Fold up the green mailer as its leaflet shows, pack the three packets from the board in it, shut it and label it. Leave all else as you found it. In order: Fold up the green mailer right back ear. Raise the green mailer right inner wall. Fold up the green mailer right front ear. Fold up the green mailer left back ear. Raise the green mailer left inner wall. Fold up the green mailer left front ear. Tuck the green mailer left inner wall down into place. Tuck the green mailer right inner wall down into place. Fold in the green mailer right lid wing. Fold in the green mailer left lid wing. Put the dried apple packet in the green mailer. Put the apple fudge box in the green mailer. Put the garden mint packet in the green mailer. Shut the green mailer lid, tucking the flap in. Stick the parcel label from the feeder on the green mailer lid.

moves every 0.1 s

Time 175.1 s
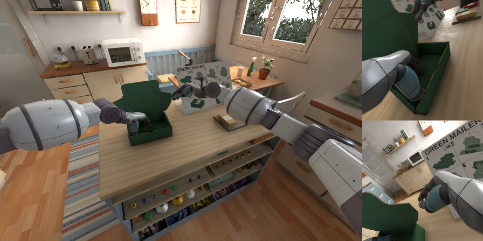C538 R490602438412547491490500599000t521550652i531565654m506563654e612586328 L450632391513599498463504407059t521482653i530402655m506402654e368553277 E481538

R489502498t500502499
R488502497
R489503496t501502500i499498500
R493502491
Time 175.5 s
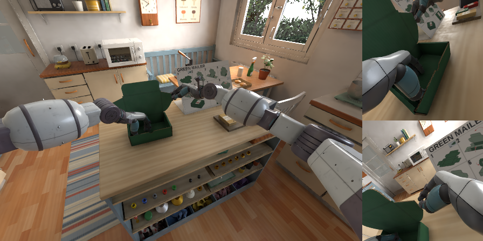C538 R486602436412547491490500599000t521550652i531565655m506563654e612587329 L450632391513599498463504407059t521482653i530402655m506402654e368553277 E481538

R497502487t501502500i499497499
R501502487500499500500
R500502489500498500500 Lt505498501
R499502493500497500500t501499500i500501500m500503501
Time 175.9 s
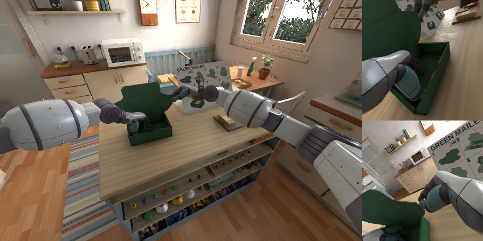C538 R486602430412547490488499599000t520551652i530565655m506563654e615586327 L450632391513599498463504407060t521482654i530402655m506402654e368553277 E481538

R497502497499496500500t501497500i500503500m500504500
R497502499499496500500t501493500i500508500m500508500
R496502498500496500500t502496501i500503500m500504500 Lt506498500
R494503496500495500500t502493502i500504500m500505501
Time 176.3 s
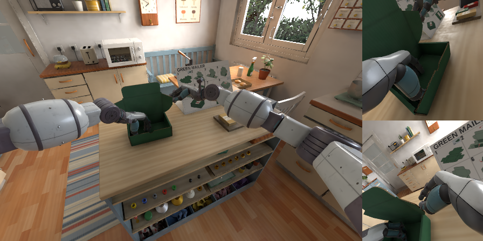C538 R486602428413547485483499599002t520548652i530571655m506570654e615587326 L450632391513599498463503407060t521482653i530402655m506402654e368553277 E481538

R492503495499493500500t503493502i500502500
R489502495499492500500t503489501i500506500m500506500e491502505
R488502496500492500500t503493501i500502500m500502500 Lt506499501
R487502495500492500500t502491501i500503500m500504500
